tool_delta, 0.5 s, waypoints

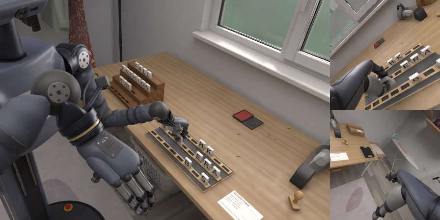R -52 422 327, 0 100 0, 93 0 -37, 96, tips 15 -12 123, 21 106 124, 4 106 125, -13 107 122, -28 104 102. L 122 766 875, 7 100 4, -80 8 -60, 7, tips 15 -35 124, 23 -57 126, 6 -58 125, -10 -42 56, -22 -41 52. Base. Camera 1646, 4 58 82, 100 -8 0

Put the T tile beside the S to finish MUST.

R501499499500500500500 L378472491499498500493t501486495i499508497m500507497r500498499l500499499 B500500500
